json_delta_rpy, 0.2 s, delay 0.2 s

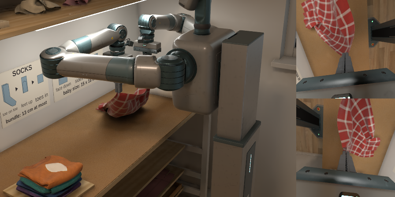R 421 -210 219, 0 0 -100, 100 -1 0, 3. L 423 46 222, 0 0 -100, -100 0 0, 1. Base. Camera -570 1520 892, 46 -81 -37, -87 -49 -1

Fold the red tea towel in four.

{"right": {"position": {"x": -2.2, "y": 0.0, "z": 0.9}, "grip": 0.00}, "left": {"position": {"x": -2.2, "y": 0.0, "z": 0.9}, "grip": 0.00}, "base": {"forward": -39.7, "left": 0.0, "turn_left": 0.0}}
